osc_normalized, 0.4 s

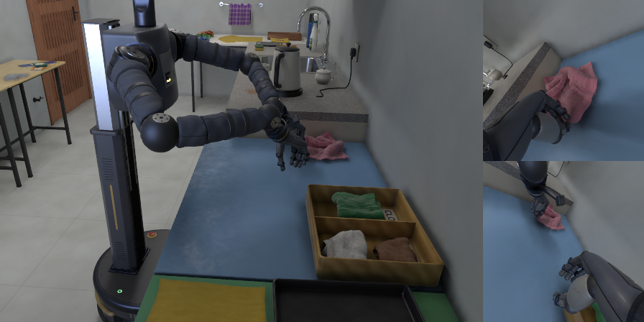R 563 -200 121, 4 5 -100, 65 75 7, 32, tips 15 23 124, 21 70 126, 4 70 125, -12 71 122, -27 73 110. L 590 135 40, 6 6 -100, -72 -69 -8, 0, tips 17 -42 123, 21 -59 126, 4 -55 124, -13 -52 121, -28 -54 110. Base. Camera 558 -1333 670, -11 89 -43, 99 14 2

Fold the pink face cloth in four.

[0.000, -0.002, -0.001, 0.000, 0.000, 0.014, 0.34, 0.000, 0.000, 0.000, 0.000, 0.000, 0.000, 0.000, 0.000, 0.000, 0.000, 0.000, 0.000, 0.000, 0.000, 0.000, -0.045, -0.037, 0.000, 0.000, 0.000, -0.055, 1.00, 0.000, 0.000, 0.000, 0.000, 0.000, 0.000, 0.000, 0.000, 0.000, 0.000, 0.008, 0.000, -0.001, 0.006, 0.000, 0.000, 0.000, 0.000]
